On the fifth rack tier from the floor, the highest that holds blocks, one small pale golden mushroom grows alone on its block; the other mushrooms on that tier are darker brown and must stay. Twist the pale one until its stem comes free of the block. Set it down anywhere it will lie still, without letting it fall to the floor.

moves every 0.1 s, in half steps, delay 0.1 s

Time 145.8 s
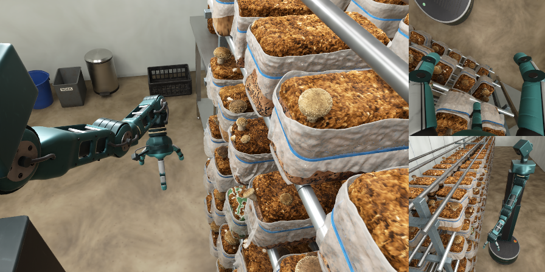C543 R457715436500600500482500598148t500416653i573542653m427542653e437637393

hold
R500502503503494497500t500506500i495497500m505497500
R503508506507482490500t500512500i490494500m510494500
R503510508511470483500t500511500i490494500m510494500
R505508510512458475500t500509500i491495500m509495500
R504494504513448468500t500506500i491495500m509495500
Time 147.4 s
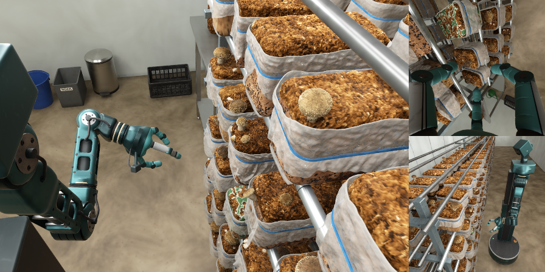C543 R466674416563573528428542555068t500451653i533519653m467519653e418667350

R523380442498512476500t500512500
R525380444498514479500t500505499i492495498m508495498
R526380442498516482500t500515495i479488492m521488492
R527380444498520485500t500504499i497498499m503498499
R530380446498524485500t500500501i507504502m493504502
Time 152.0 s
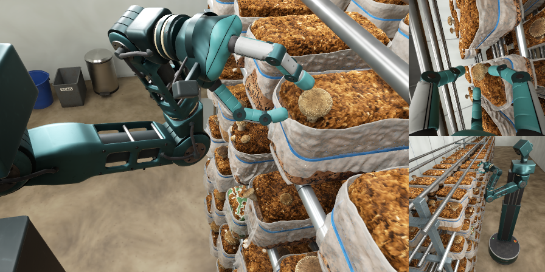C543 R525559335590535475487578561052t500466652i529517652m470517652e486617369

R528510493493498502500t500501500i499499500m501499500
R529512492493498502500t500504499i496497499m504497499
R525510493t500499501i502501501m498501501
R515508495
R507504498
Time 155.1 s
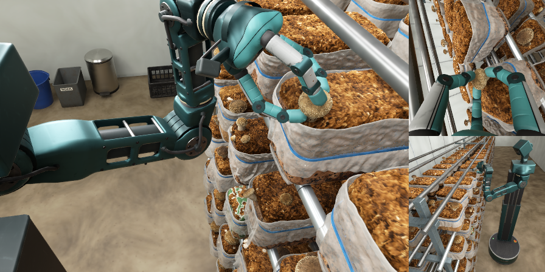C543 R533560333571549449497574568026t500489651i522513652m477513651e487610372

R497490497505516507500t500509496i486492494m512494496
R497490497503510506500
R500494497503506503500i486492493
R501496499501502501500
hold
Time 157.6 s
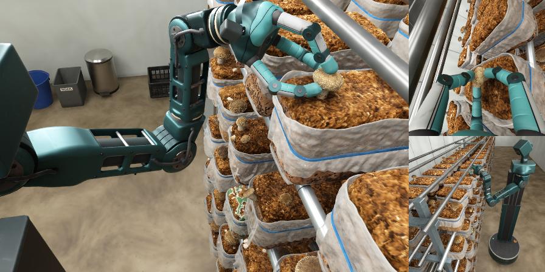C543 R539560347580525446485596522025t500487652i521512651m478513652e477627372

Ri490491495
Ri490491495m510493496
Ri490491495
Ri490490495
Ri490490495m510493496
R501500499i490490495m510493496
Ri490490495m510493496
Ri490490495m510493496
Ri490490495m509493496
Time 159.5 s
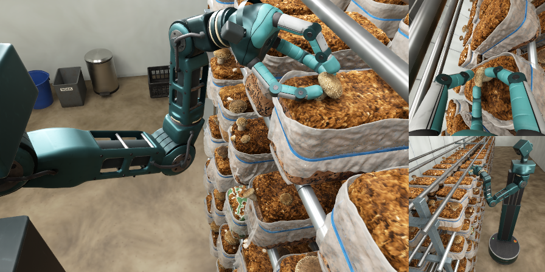C543 R539560347581524446486597521032t500483653i524514652m475515652e477627372

Rt500485500i508504501m492504501
Ri503502501m497502501
Rm501499500
Rm503498500
R499498499m504498500
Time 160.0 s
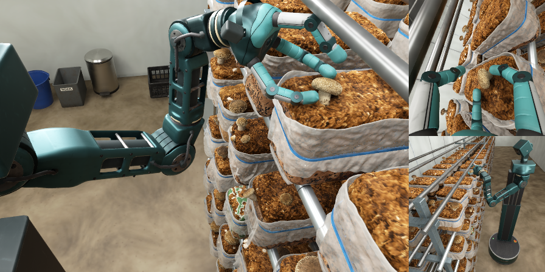C543 R539560347581524446486597521055t500466653i532518653m468519653e477627372

R496496502
R486496503
R472496507503500500500i499499500
R454494509506502497500i498499500
R435494508511504491500
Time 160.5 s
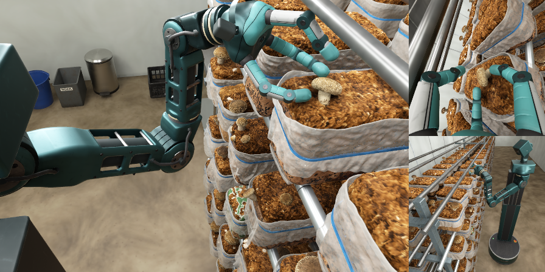C543 R534559348581524446486596523053t500466653i531518653m471517653e475627375

R424494506515504489500
R417496502519506488500
R418494501521506486500
R426496500519506488500
R443496500515506492500
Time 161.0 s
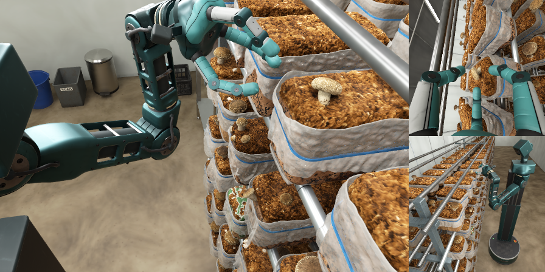C543 R514558349581524447498592539052t500466653i530517653m471517653e466626385

R462498500510504495500
R479498499506502497500
hold
hold
hold
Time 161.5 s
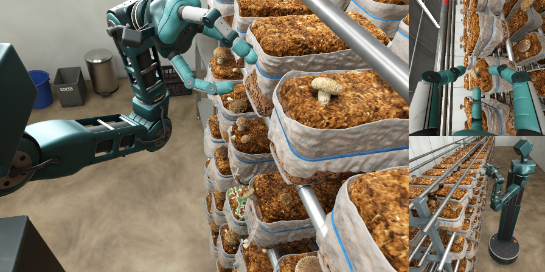C543 R509557349581524447501590543052t500466653i530517653m471517653e463625388

hold
hold
hold
hold
hold
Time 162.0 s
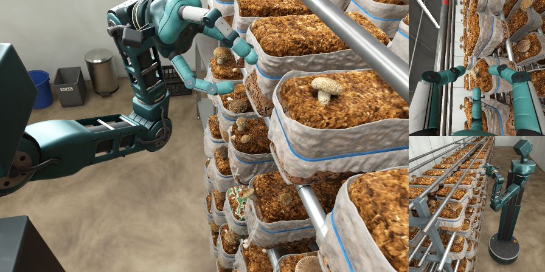C543 R509557349581525446501590543052t500466653i530517653m471517653e463625388

hold
hold
hold
hold
hold
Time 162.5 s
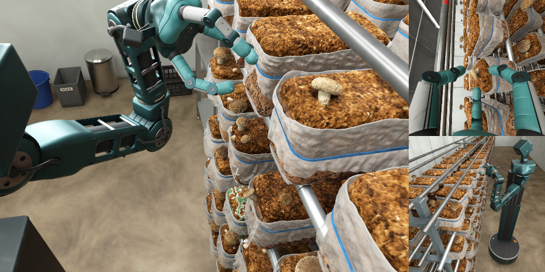C543 R509557349581525446501590543052t500466653i530517653m471517653e463625388

done
